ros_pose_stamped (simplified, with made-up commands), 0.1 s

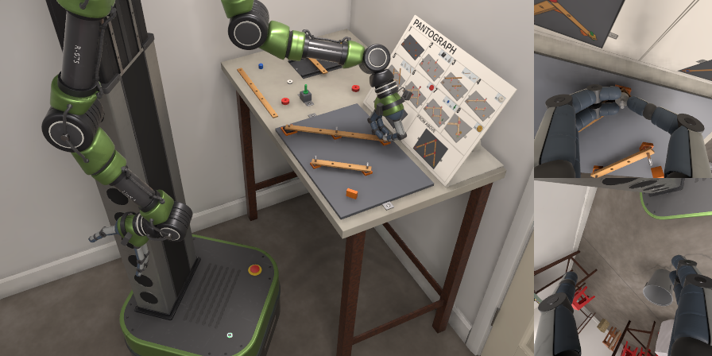R -81 -238 718, -52 -11 -85, 85 -6 -52, 126, tips 0 -75 146, 12 74 147, -12 74 147. L 533 267 825, 3 -2 -100, 77 -63 4, 8, tips 0 14 129, 12 -11 131, -12 -12 131. Base. Camera 608 -1019 1869, -23 69 -69, 96 29 -4
right_pose: {position: {x: -0.0811, y: -0.2376, z: 0.7180}, orientation: {x: -0.689, y: -0.670, z: 0.236, w: 0.148}}
right_gripper: {position: 0.1261}
right_thumb: {thumb_x: 0.0000, thumb_y: -0.0749, thumb_z: 0.1456}
right_index: {index_x: 0.0115, index_y: 0.0736, index_z: 0.1467}
right_middle: {middle_x: -0.0115, middle_y: 0.0736, middle_z: 0.1467}
left_pose: {position: {x: 0.5327, y: 0.2666, z: 0.8249}, orientation: {x: 0.903, y: 0.429, z: 0.010, w: 0.016}}
left_gripper: {position: 0.0078}
left_thumb: {thumb_x: 0.0000, thumb_y: 0.0137, thumb_z: 0.1290}
left_index: {index_x: 0.0115, index_y: -0.0109, index_z: 0.1306}
left_middle: {middle_x: -0.0115, middle_y: -0.0116, middle_z: 0.1306}
base: {forward: 0.0000, left: 0.0000, turn_left: 0.000}

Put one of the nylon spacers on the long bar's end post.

right_pose: {position: {x: -0.0811, y: -0.2378, z: 0.7180}, orientation: {x: -0.689, y: -0.670, z: 0.235, w: 0.148}}
left_pose: {position: {x: 0.5321, y: 0.2673, z: 0.8244}, orientation: {x: 0.903, y: 0.429, z: 0.010, w: 0.016}}
left_gripper: {position: 0.0055}
left_thumb: {thumb_x: 0.0000, thumb_y: 0.0131, thumb_z: 0.1282}
left_index: {index_x: 0.0115, index_y: -0.0096, index_z: 0.1299}
left_middle: {middle_x: -0.0115, middle_y: -0.0105, middle_z: 0.1303}
base: {forward: 0.0000, left: 0.0001, turn_left: 0.000}
